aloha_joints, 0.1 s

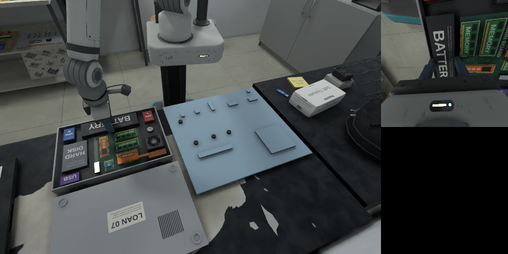R joints 33 44 107 -9 35 -125, 463 -282 36, -14 -2 -99, 97 18 -14, 51. Torso joints 486. Base. Camera 942 -93 536, -64 13 -76, 17 99 3
[0.571, 0.775, 1.875, -0.158, 0.603, -2.189, 0.47, 0.486, 0.000, 0.000, 0.000]

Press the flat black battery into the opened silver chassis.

[0.571, 0.780, 1.873, -0.158, 0.601, -2.189, 0.60, 0.486, 0.000, 0.000, -0.001]
